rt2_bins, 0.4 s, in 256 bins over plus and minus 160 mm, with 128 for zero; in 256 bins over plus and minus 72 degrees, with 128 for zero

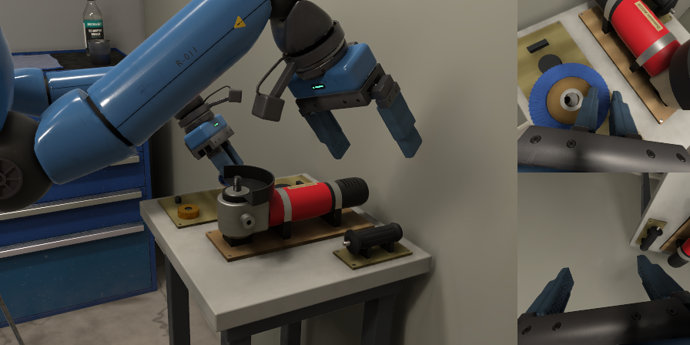R 552 -288 248, 57 -9 -82, -27 92 -28, 94. L 553 100 61, 44 -43 -79, -69 -72 0, 21. Base. Camera 157 -781 449, 41 83 -36, 90 -44 2

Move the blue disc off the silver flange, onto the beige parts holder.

0 128 128 128 128 128 128 0 192 129 123 128 128 128 254 128 128 128
